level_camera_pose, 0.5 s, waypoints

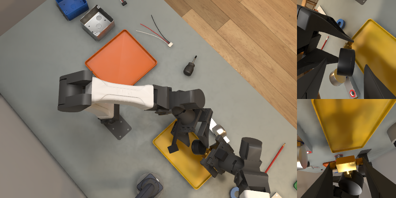R 204 1068 41, -61 68 39, -58 -6 -81, 59. L 162 1031 76, 58 66 -48, -71 70 11, 73. Camera 1970, 0 98 22, 100 0 0
R551767260439568539442494419059 L540758269558566452429570511073

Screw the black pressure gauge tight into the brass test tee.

R551767260439568539442494419049 L541757269558565451429570509043
